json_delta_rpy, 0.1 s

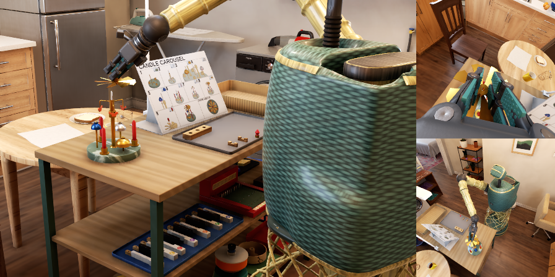R 789 225 299, 65 33 -68, 45 -89 0, 20. Base. Camera -852 1111 708, 74 -59 -33, -62 -79 2

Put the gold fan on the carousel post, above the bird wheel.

{"arm": {"position": {"x": 0.5, "y": 3.3, "z": -0.4}, "rotation": {"roll": 0.1, "pitch": 0.0, "yaw": 0.2}, "grip": 0.00}}
